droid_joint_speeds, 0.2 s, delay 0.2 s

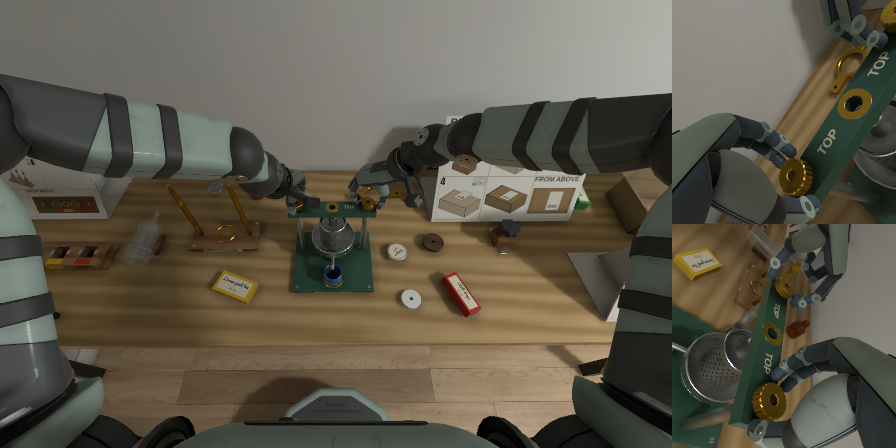R joints 128 22 34 96 7 -22 -69, 535 -72 215, 1 0 -100, 40 91 0, 37, tips 13 14 104, 20 64 105, 5 64 106, -8 33 54. L joints 132 17 42 110 38 8 -12, 532 87 214, -1 0 -100, -98 18 1, 37, tips 12 -14 104, 20 -64 105, 5 -64 105, -8 -34 55. Torso joints 820. Base. Head 0 54. Camera 127 -1 694, 59 0 -81, 0 -100 0

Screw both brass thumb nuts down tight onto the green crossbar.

[-0.45, -0.50, -0.15, -1.15, -0.58, -1.66, -1.01, 0.57, 0.000, 0.000, 0.000, 0.000, -0.005, 0.000, 0.000, -0.012, -0.002, 0.000, 0.000, 0.000, -0.25, -0.71, 0.11, -0.84, 1.01, -0.93, 1.54, 0.57, 0.000, 0.000, 0.000, 0.000, 0.009, 0.000, 0.005, 0.005, 0.000, 0.000, 0.000, 0.000, 0.000, 0.000, 0.000, 0.00, 0.00, 0.00]
